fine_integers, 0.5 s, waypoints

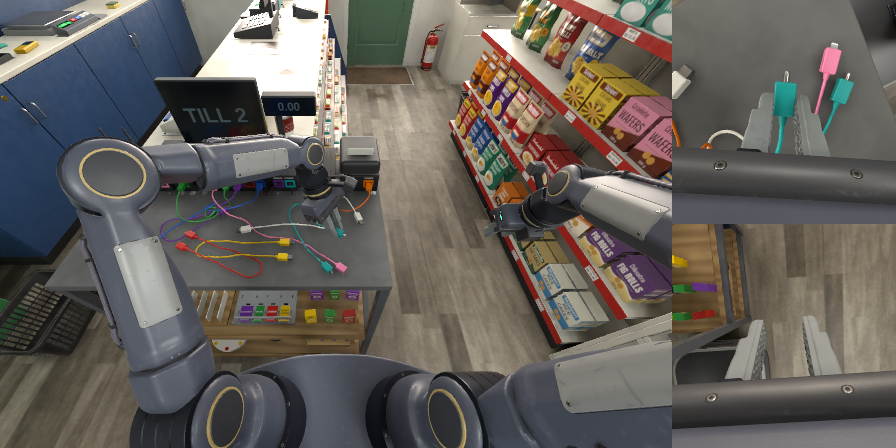R 415 -383 1010, 34 0 -94, 1 -100 0, 31. L 457 0 965, -18 -29 -94, -86 51 0, 17. Base. Head 0 52. Camera 48 -1 1505, 62 0 -79, 0 -100 0
41475,-38298,101029,-30904,-129,-5446,3101,45663,13,96514,13973,-24543,2442,1671,0,0,0,-16,9015

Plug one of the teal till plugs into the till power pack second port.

41472,-38299,101036,-30913,-132,-5454,3101,50749,1899,96460,22461,-18281,3961,0,4,2,0,-31,8994
